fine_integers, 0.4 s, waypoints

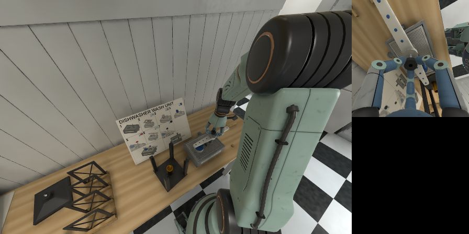R 298 -237 170, 1 -1 -100, -54 84 -1, 23, tips 0 -19 146, 17 10 146, -16 10 146. Base. Camera 42 169 724, 61 -35 -71, -50 -86 0
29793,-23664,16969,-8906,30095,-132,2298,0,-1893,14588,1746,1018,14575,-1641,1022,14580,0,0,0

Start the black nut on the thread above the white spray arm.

29793,-23793,16656,-8884,30108,-132,816,0,-644,14058,170,122,13793,-160,157,13762,5,-37,2
